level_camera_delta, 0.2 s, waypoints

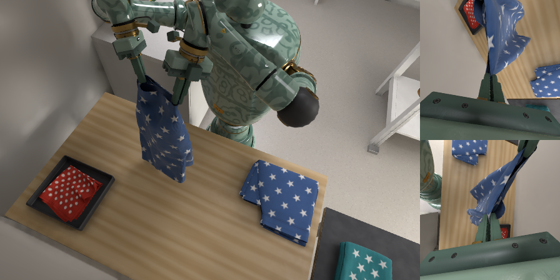R -170 586 547, 23 87 -44, -9 -43 -90, 5. L -59 552 445, -29 87 -39, 85 42 31, 3. Base. Camera 1090, 4 86 50, 100 -5 0

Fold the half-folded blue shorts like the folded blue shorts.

R499500502500500500495 L499499501500500500502 B485513546
